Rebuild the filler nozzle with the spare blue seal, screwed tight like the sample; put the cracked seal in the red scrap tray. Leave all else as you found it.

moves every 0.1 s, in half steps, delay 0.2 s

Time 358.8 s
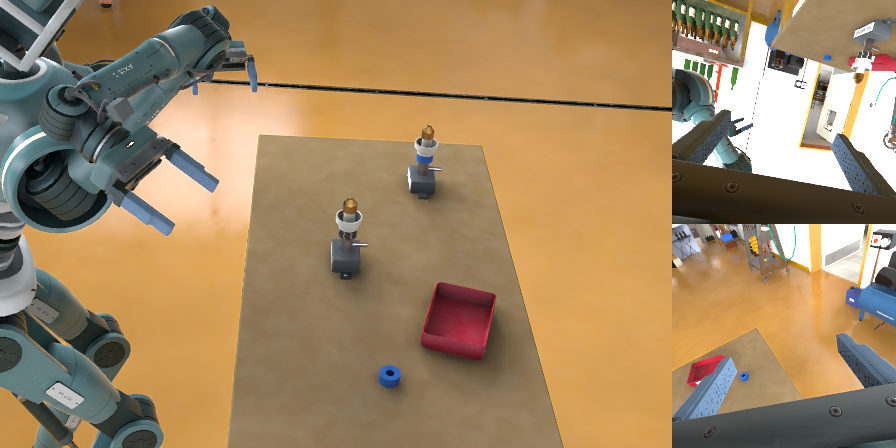C535 R462682519584541464461498408110e452662605 L456725687521524405598500522110e381753738

hold
R500494500 L500494500
R500480500e500482500 L500480500e500482500
R500464500e500464500 L500464500e500464500
R500456500e500456500 L500456500e500456500
R500460500e500458500 L500460500e498458500
R500472500e502466500 L500472500e498468500
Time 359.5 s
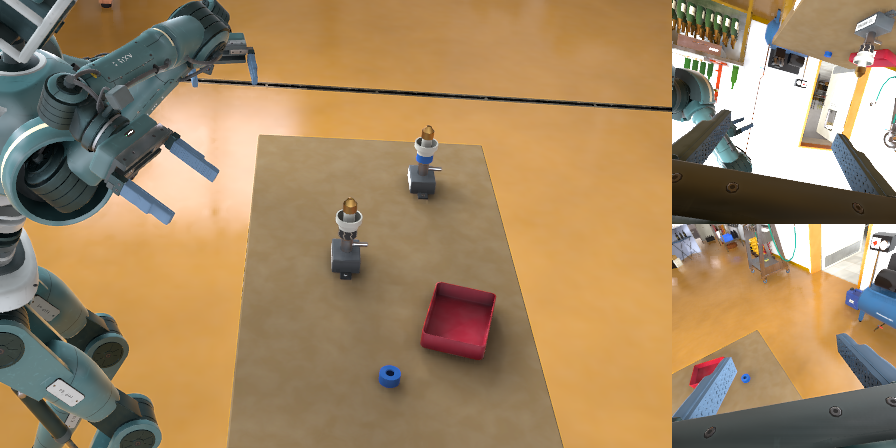C535 R462675519584541464461498408110e452656605 L456718687521524405598500522110e381747738

R500488500e502482500 L500488500
hold
hold
hold
hold
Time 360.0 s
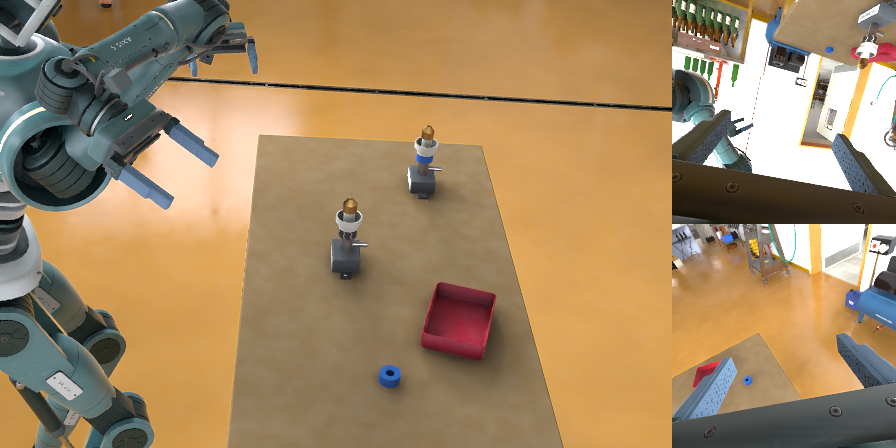C535 R462671519584541464461498408110e452651605 L456715687521524405598500522110e381743738

B500500498
B503498489
B507496472
B511494454
B513492442
B514490436
